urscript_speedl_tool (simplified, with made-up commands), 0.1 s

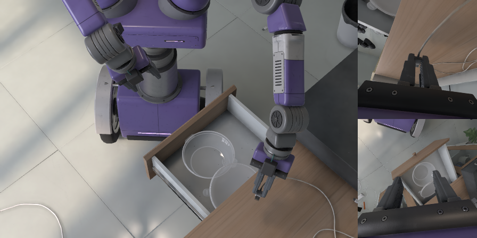R -117 1036 709, 29 93 21, 88 -35 33, 60. L 182 1190 461, -23 86 -46, 89 0 -45, 14. Camera 1410, -2 87 49, 100 3 0

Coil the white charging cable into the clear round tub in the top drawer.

right: speedl(in_tool([-0.019, 0.034, 0.035, -0.68, -0.04, -0.74]), a=5)
right: rq_move(92)
left: speedl(in_tool([-0.099, -0.123, -0.122, 0.07, -0.45, 0.04]), a=5)
left: rq_move(254)
